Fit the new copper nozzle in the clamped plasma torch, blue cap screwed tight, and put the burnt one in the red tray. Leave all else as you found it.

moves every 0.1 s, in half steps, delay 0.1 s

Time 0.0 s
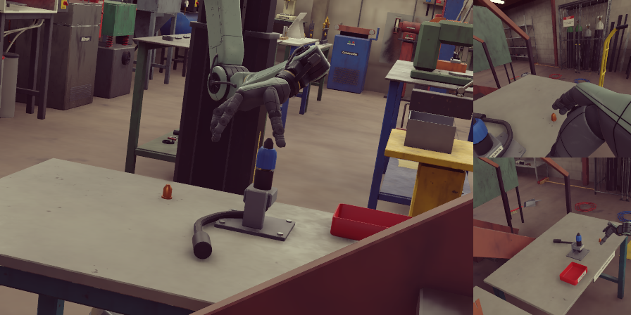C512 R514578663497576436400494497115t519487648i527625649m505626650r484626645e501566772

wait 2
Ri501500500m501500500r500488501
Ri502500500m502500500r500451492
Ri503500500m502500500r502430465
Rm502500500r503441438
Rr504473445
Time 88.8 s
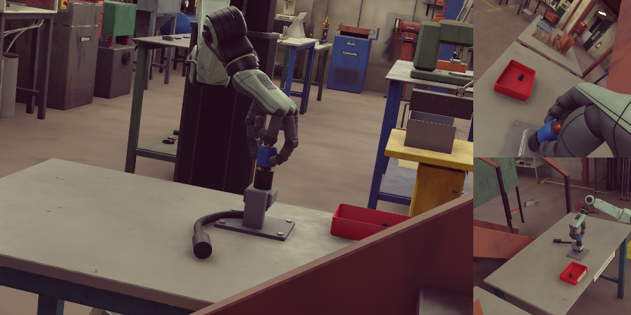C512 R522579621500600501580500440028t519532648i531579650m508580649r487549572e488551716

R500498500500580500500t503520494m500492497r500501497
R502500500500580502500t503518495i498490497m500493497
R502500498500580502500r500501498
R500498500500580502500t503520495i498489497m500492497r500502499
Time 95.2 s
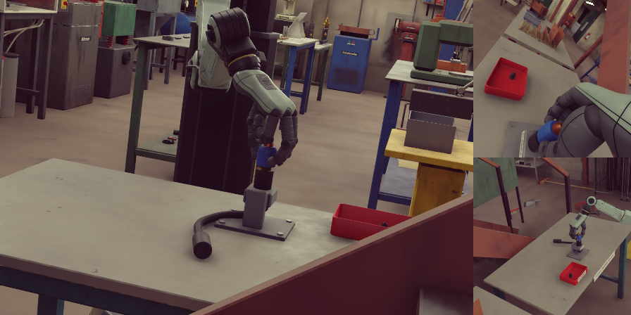C512 R522579621500600500571500429029t520531648i532580650m508579649r487550570e489555718

R502498500500580502500r500501499
R500498500500580502500t502520495
R500498500500582502500t502524493i498489497m500490496
R500498500500582502500
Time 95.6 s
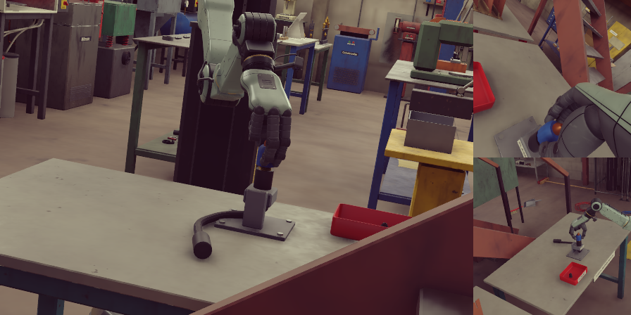C512 R522579621501600501518500402029t520531649i531580650m508579650r487551568e497562724

R500498500500582502500t502525493i498488497m500489496
R500498500500582502500
R500498500500580504500
R500498500500576504500
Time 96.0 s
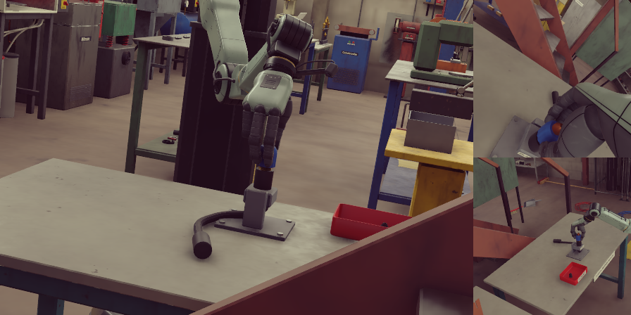C512 R522579621501600500457501410029t520531649i531580650m508579649r487551568e506559724

R500498500500570502500
R500498500500564502500
R500498500502554502500
R500498500502546500500t503524493m500490496
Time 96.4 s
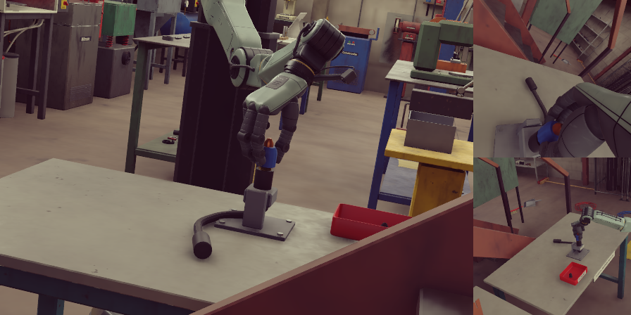C512 R522579621500600499417500444029t519531649i531580650m508579649r487551568e514547719

R500498500500542500500t503522494i499489497m500491497
R500498500500536500500t501511498i499495499m500495499
R500498498502528500500t499500500i499500500m500499500
R500498500502522500500t500499500i500501500m500500499
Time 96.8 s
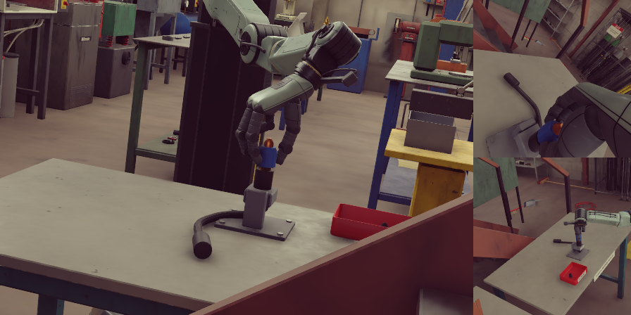C512 R522579621500600500404500473030t519531649i531580650m508580650r487551568e518531713

R500500502500514500500i500501500m500501500
Rt501500500i500501500
R500498500t501499500i500502500m500501500
Rt501495500i500506500m500505500r500499501
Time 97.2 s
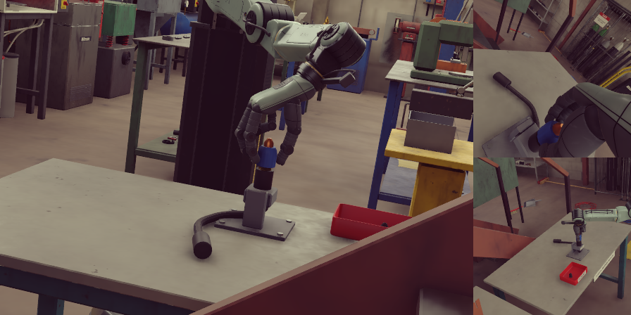C512 R522579621500600500401500484034t518529649i531581650m508582650r487551568e519521710

Rm500506500r500498506
Rt500497500
R500500500500496500500i500501500m500501500r500499507
R500500500500486500500t500501500r500499506
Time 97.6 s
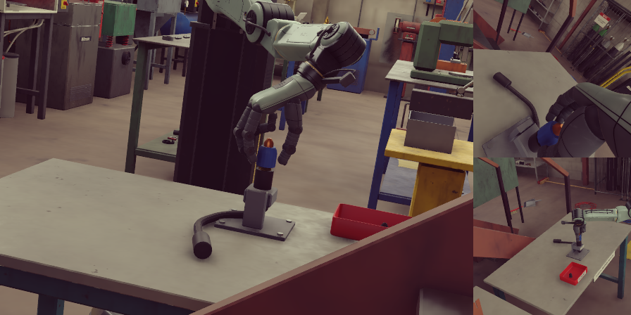C512 R522579621500600500401500484044t519524649i531587650m508587650r487549573e519520710

R500500500500478500500r500499505
R498502502500472500500
R498500502500464500500
R500502500500460500500r500500501
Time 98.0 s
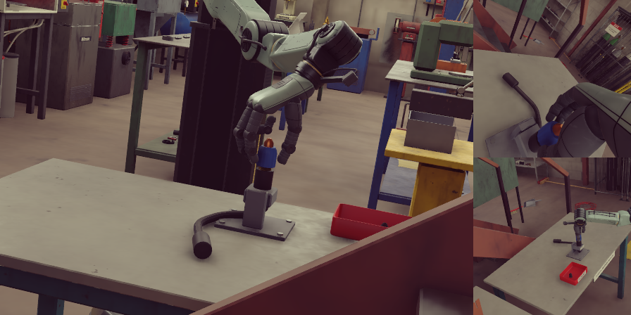C512 R522579621500600500405500469043t519525649i531587650m508587650r487548579e518533713

R500500500500458500500
R500500500500450500500
R498500500500440500500
R498500500500432500500
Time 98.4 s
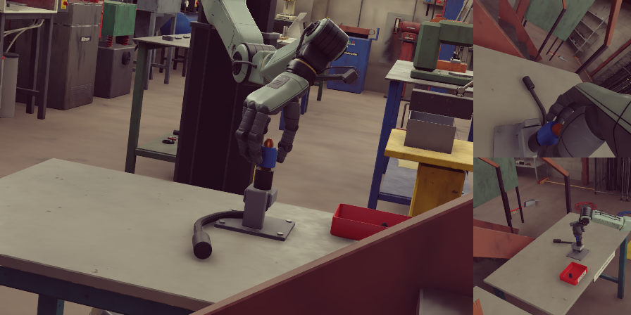C512 R522579621500600500421500439043t519525649i531587650m508587650r487548580e514548719

R498500500500426500500
R500502502500422498500
R500502500500420498500
R500500500500420498500
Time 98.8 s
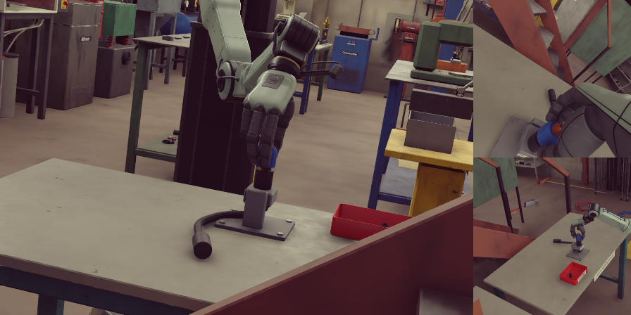C512 R522579621500600501465500406043t519525649i531587650m508587650r487548580e506559725

R498500500500420498500
R498500500500420498500
R500500500500420498500
R500500500502422498500
